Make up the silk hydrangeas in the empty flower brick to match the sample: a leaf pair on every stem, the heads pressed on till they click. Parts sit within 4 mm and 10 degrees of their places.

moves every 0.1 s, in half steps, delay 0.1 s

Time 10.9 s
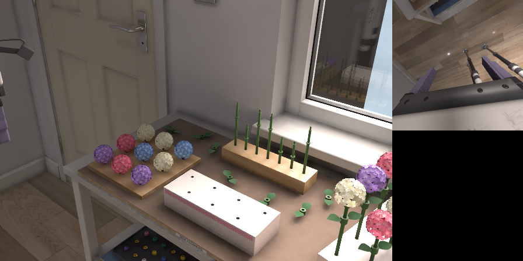C529 R401592424501600500561500421110e327576395

hold
R500494500
R500482500e500482500
R500464500e500464500
R500450500e500452500
R500450500e501454502
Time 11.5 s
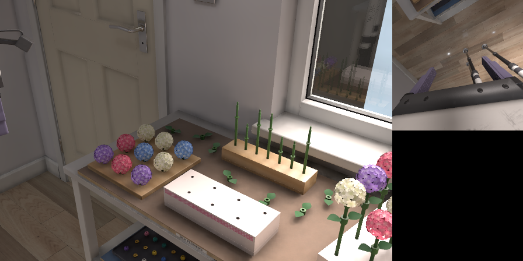C529 R401585424501600500561500420110e327569396

R500454500e501456502
R500458500e500456500
R500464500e499460498
R500478500e499474498
hold
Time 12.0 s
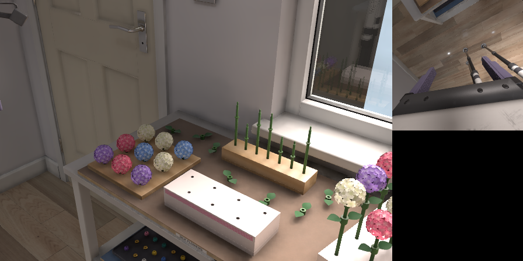C529 R401575424501600500561500421110e327559396

hold
hold
hold
hold
B504501500
B514504500
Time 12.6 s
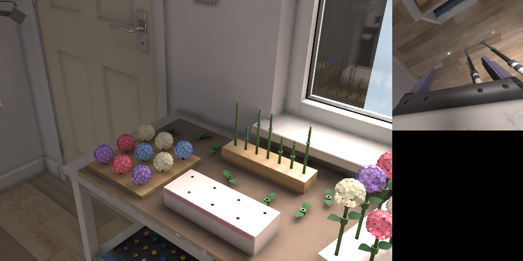C529 R401575425501600500561500421110e327559396

B529508500
B542512500
B553515500
B558517501
B560517501
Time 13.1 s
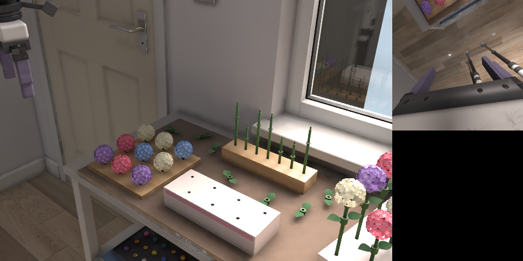C529 R415575443501600500561500421110e341559414

B558516500
B552514500
B542512500
B529508500
B514504500
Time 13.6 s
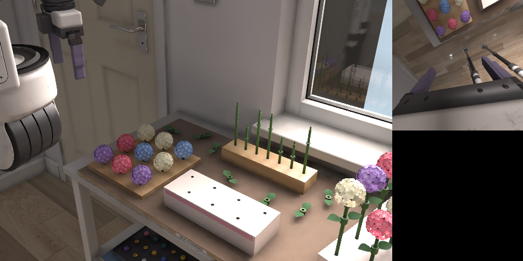C529 R431575464501600500561499421110e356559434

hold
hold
hold
hold
hold
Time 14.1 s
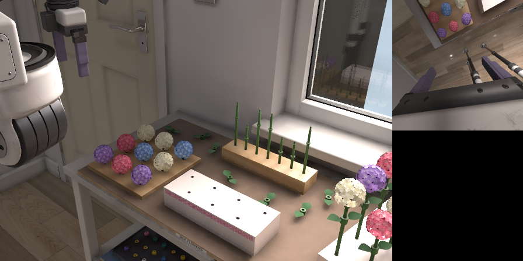C529 R431575464501600500561500421110e356559435

hold
hold
E488507
E464521
E439536
E428542
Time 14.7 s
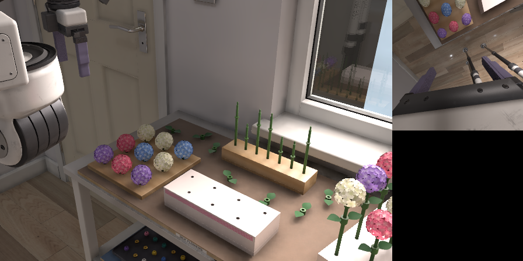C529 R431575464501600500561500421110e357559435

E440535
hold
hold
hold
hold
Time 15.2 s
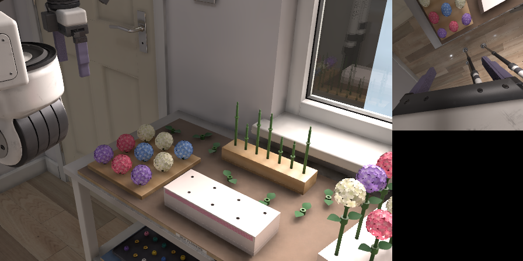C529 R431575464501600500561500421110e357559435

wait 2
R502498501500500500460
R514488505500500500460e507466500
R530480513499500502460e516430502
R561494525e532410514
R589516538500500500460e551430543
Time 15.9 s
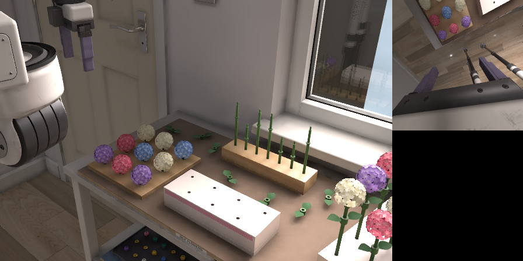C529 R440573467500600499561500421076e360547436

R601530545503500500460e567460567
R605532546503500500460e576482579
R607534544501500498460e582490578
R608532546501500498461e587494574
R608532546e590500570
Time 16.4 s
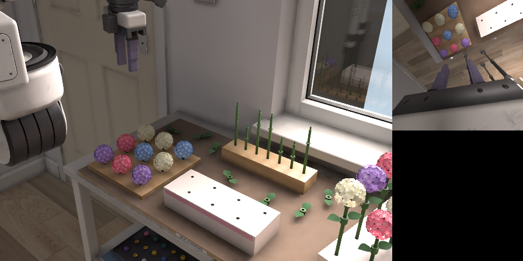C529 R467581479500600500561500421030e379541455

R607534544e593502562
R607534544e595504556
R605532546e599508551
R607532547e601512545
R608534546
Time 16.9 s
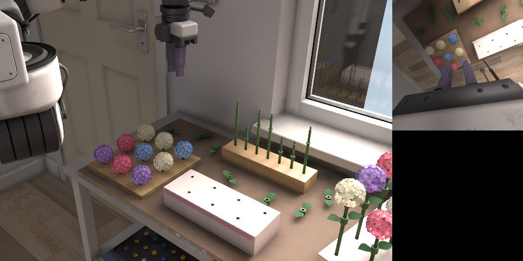C529 R494589491500600499561500421018e405542469

R608534546
R607532544
R607532544
R602532544
R584528535
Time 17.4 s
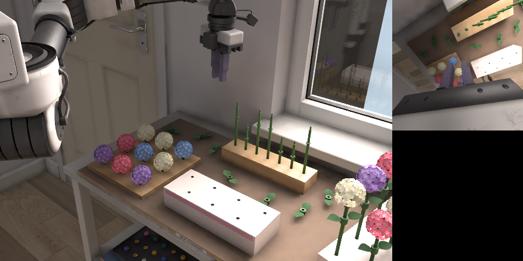C529 R518597501500600499561499421018e433547475

R559520524
R532510514
hold
hold
hold
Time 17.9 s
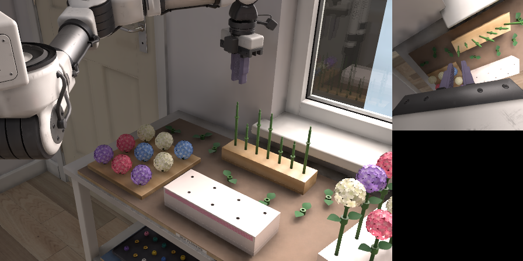C529 R526599505500600499561500421018e442549475

hold
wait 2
R501520498
R501542496
R501562496
R501566496
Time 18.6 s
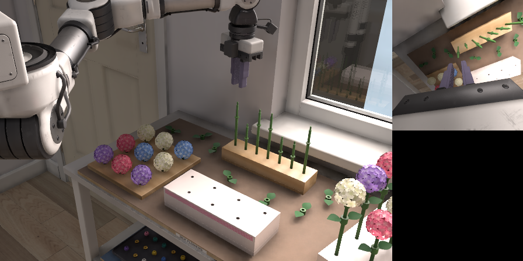C529 R526605504500600499561499421018e441553476

R500568497
R500566497
R500558500
R500546500
R500528500
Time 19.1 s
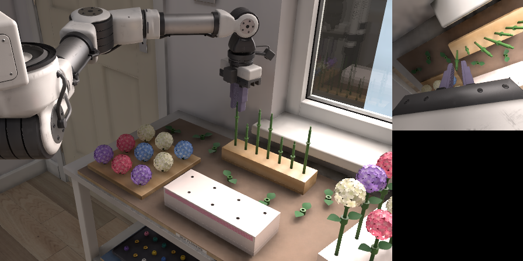C529 R527621504500600499561499421018e441560477

hold
hold
R500498500500502500482
hold
hold
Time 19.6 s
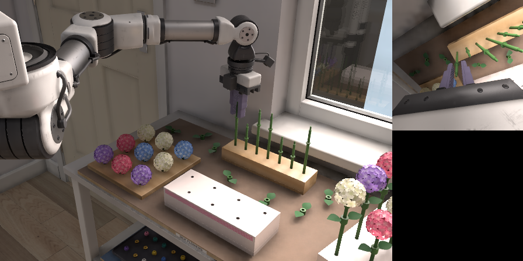C529 R526624504500600500560500420013e441561477

hold
hold
hold
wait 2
R500480500
R500460500
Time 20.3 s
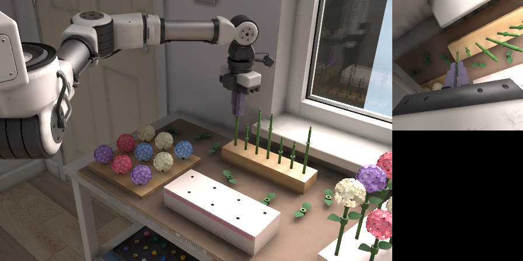C529 R526622504500600500560500420005e441560477

R500442497
R494440491500498500500
R480446473
R463458450
R450466430
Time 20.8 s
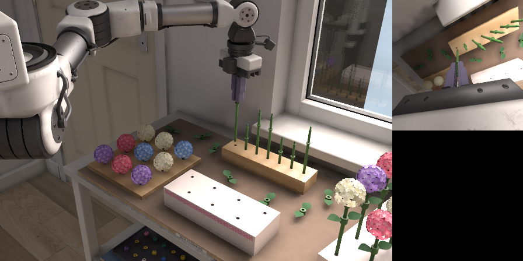C529 R523609498500600500561500421005e435553476

R444474418
R440476413
R438478412
R438478412
R440478413
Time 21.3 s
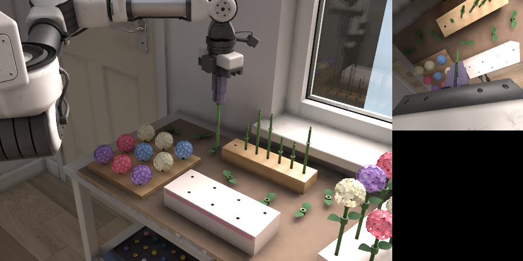C529 R509603479500600501561500421005e417547473

R440478416
R442484420e447480481
R459502442e462490487
R478520466e479500494
R492522487e492510501
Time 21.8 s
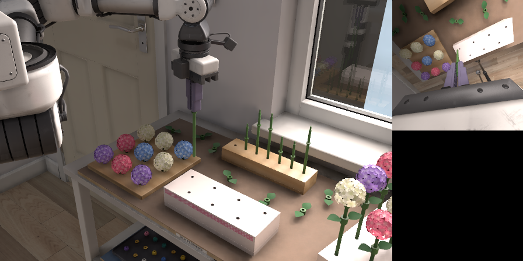C529 R496601460500600501561500421005e406544470

R498510496e496508502
Re500500500
hold
hold
hold
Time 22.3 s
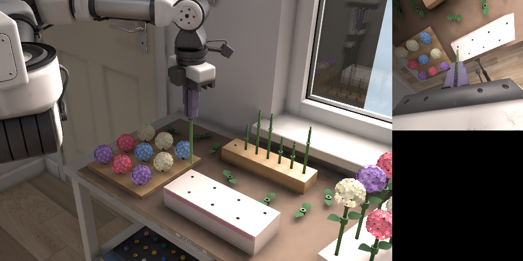C529 R495602459500600500561500421005e406544470

hold
R503518500
R506534499
R506544499
R503540500
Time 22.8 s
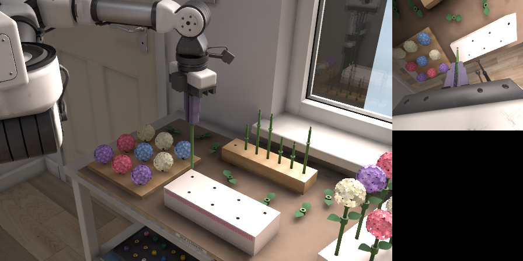C529 R496608459500600500561500421005e407547471

R501532498
R500522500
R500516500
R500512500
R500508500
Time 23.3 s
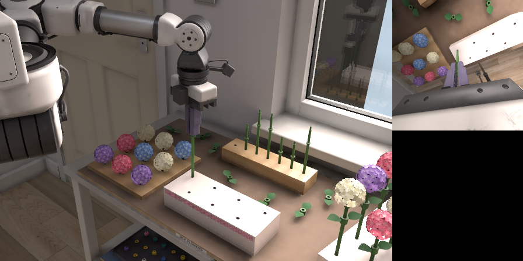C529 R496614459500600500561500421005e408549472

hold
hold
hold
R500518500
R500536500
R501544498
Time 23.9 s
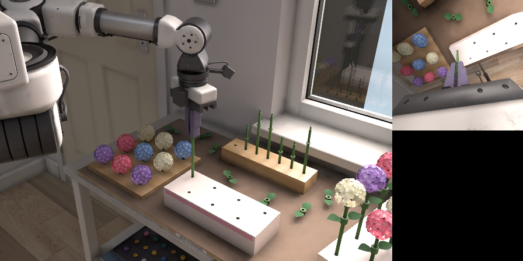C529 R496616459500600500561500421005e408551472

R501538498500500500513
R500524500
R500510500
hold
hold
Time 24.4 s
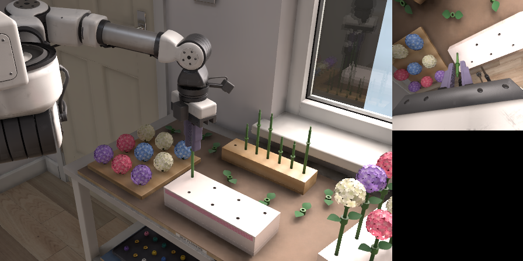C529 R496623459500600500561500421018e408554473

hold
R500474500
R503450502
R514426511
R530422523
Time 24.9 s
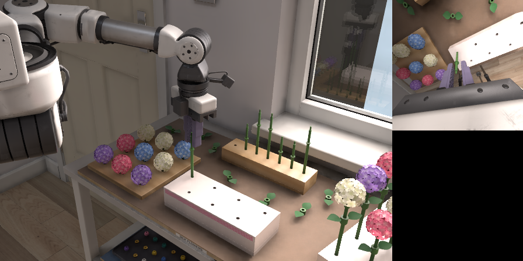C529 R497616460500600500561500421018e408550472

R558444543
R580476560
R591496568
R595498570
R593496572
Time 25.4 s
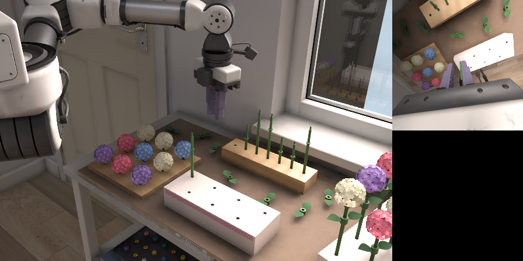C529 R517606474500600499561500421018e427548475

R592496571
R593498569
R588502566
R564516548
R534530528
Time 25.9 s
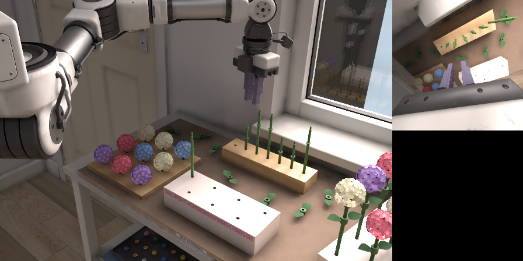C529 R537606490500600499561499421018e450552474

R513524512
R504510505
hold
R500502500
hold
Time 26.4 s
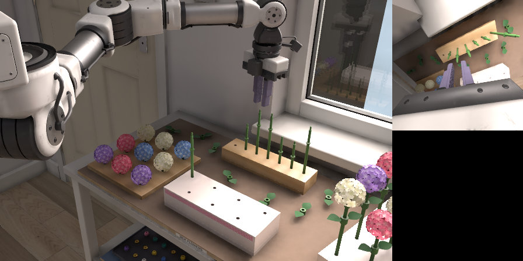C529 R540610492500600500561500421018e452553474

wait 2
R500516500
R500534500
R498550499
R497552500
R499548502
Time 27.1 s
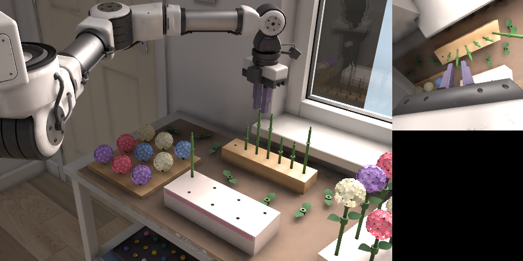C529 R540619492500600500561500421018e452558475

R500538500
R501522498
R500508500
hold
R500500500500500500482
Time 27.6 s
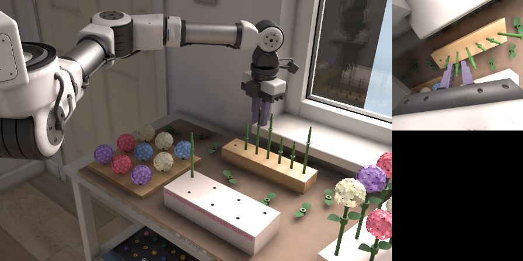C529 R540624492500600500561500421018e452560475

R500500500
hold
hold
hold
hold
hold
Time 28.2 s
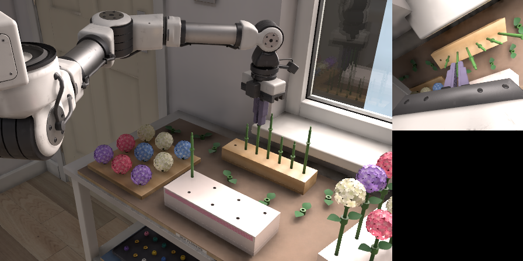C529 R540624492500600500561500421005e452560475

hold
R500480500
R500460500
R498442499
R495440494
R482446474
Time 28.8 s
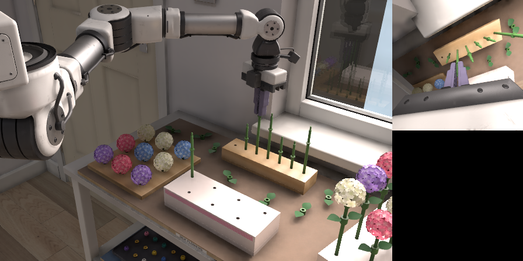C529 R539612491500600500561500421005e451555475

R467458451
R453468430
R444474418
R440476413
R440478413
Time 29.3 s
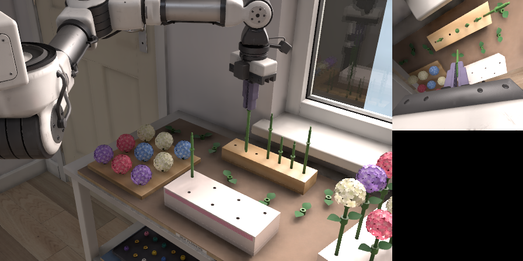C529 R526604472500600500561500421005e438548475

R440478413
R441478411
R442478414e454474491
R445484419e460476490
R461502441
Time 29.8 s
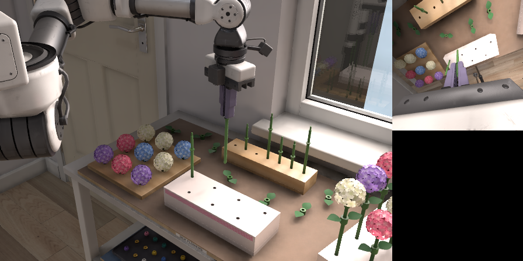C529 R513599452500600501561500421005e425542473

R478520466
R492520487
hold
hold
R500500500
hold
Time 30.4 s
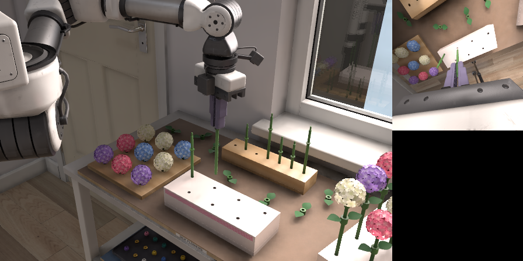C529 R510602448500600500561500421005e424543473

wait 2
R498518499
R498536499
R498542499
R500538500
R498530499
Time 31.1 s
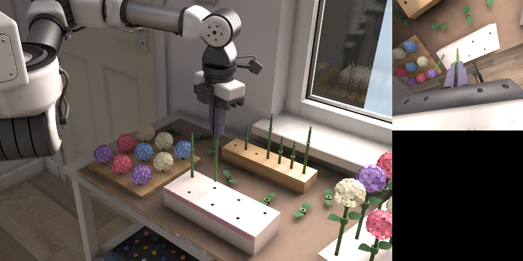C529 R510609448500600500561500421005e424546474

R500520500
R500514500
R500512500
R500508500
hold
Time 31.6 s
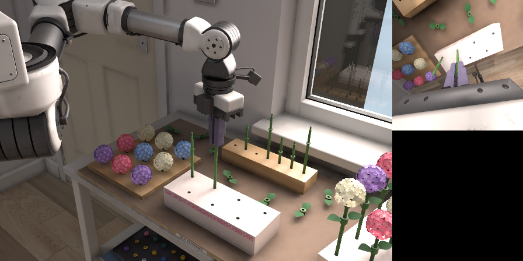C529 R510614448500600500561500421005e424548475

hold
R500518500
R500536500
R498546499
R500540500500500500513
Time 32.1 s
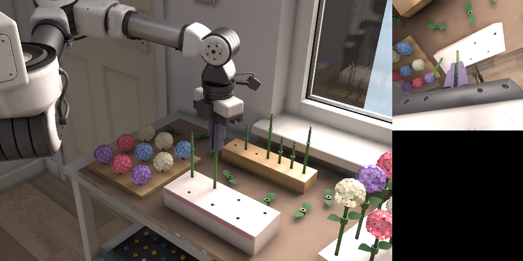C529 R510620448500600500561500421005e425551475

R500524500
R500508500
hold
hold
hold
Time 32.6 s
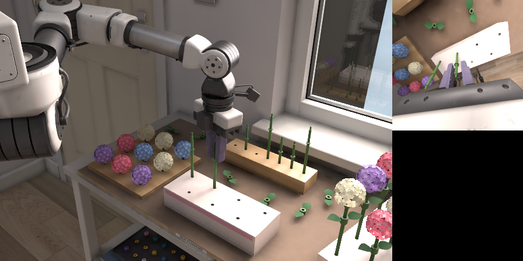C529 R510623448499600500561500421018e425552476

hold
R500476500
R502450501
R512428511
R525422526
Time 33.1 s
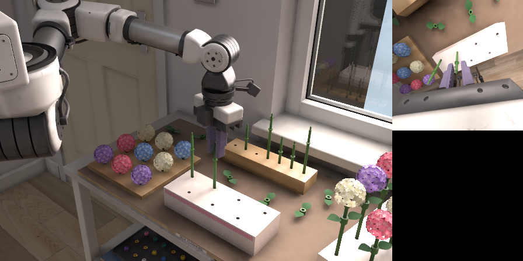C529 R510616448500600500561500421018e425548475

R549446551
R567476570
R579496581
R581498582
R581498582
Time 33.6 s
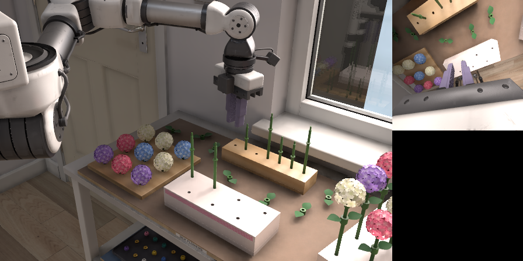C529 R525607464499600499561500421018e438548475

R581498582
R579500581
R574502578
R554516558
R531530533504500498500
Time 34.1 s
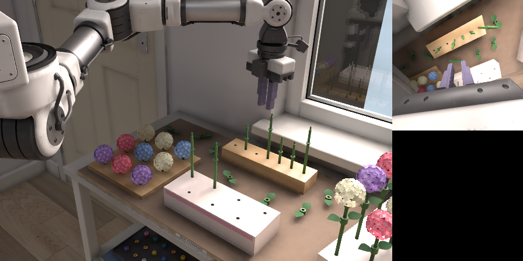C529 R544606484499600499561499421018e457552473

R512526514
hold
R502502501
hold
hold
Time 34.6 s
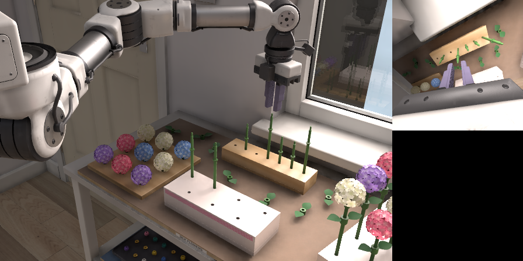C529 R547610487500600500561500421018e458553473

R500516500
R500534500
R500548500
R502552501
R500548500
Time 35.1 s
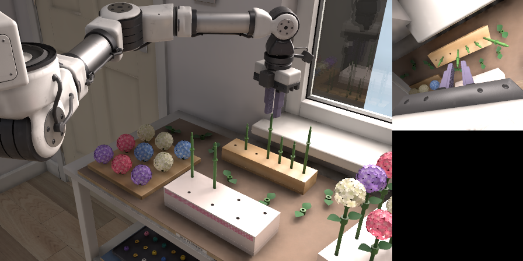C529 R547617487500600500561500421018e458558473

R500538500
R500522500
hold
hold
R500498500500500500482
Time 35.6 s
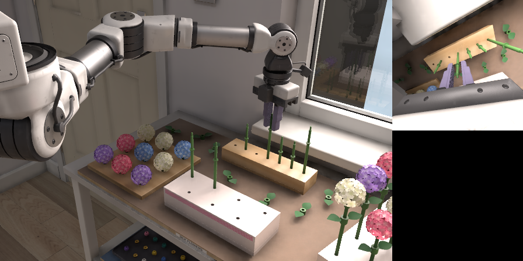C529 R547624487500600500561500421018e458560474

hold
hold
hold
hold
hold
hold
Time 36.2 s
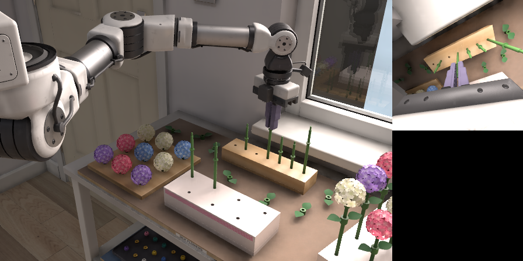C529 R547624487500600500561500421005e458560474

hold
R500480500
R500460500
R498442499
R494438491
R484444468
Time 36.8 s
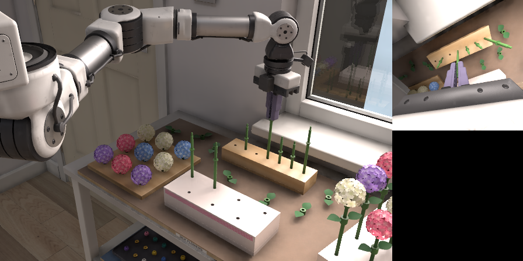C529 R546612485500600500561500421005e457555473

R471458441
R462468420
R456474408
R454476404
R453478403
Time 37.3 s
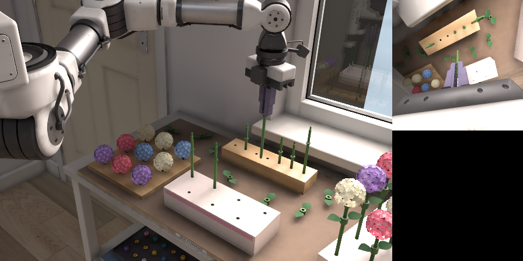C529 R536604464501600501561501421005e447548474

R453478403497500500500e471468496
R453478403e474470495
R454478404
R457484411
R469502435
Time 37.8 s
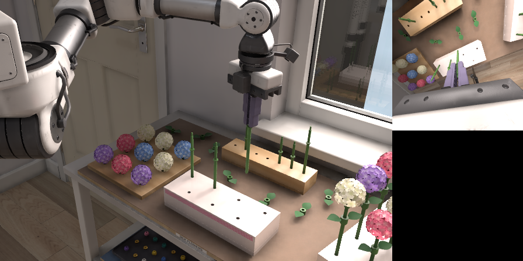C529 R526600442500600501561500421005e441541473

R481520461
R493522482
hold
hold
hold
hold
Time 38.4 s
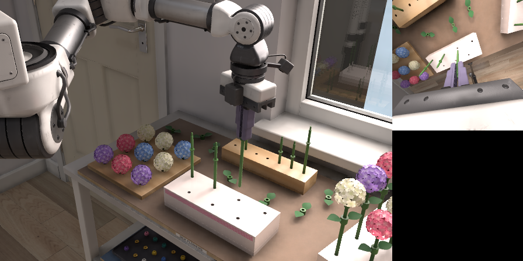C529 R523603437500600500561500421005e441542473

hold
hold
R499516502
R499534502
R500542500
R502538501
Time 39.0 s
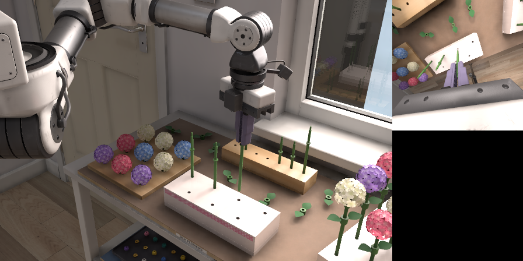C529 R523608437500600500561500421005e441544474

R500528500
R500520500
R500514500
R500512500
R500508500
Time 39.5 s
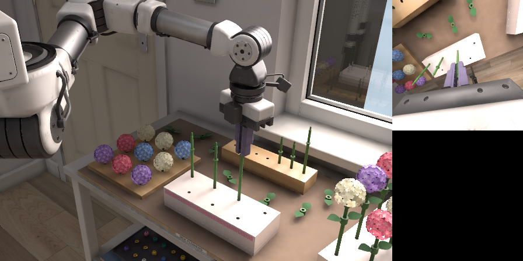C529 R523614437500600500561500421005e442547474

hold
hold
hold
R500518500
R498536499
R498544499
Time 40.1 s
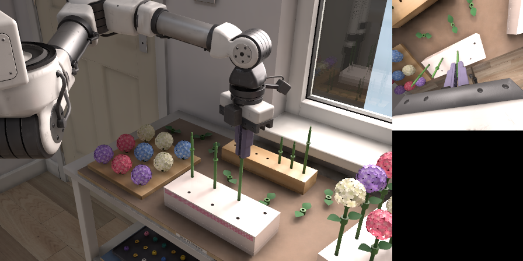C529 R523616437500600500561500421005e442549475

R500540500500500500513
R500524500
hold
R500500500
hold
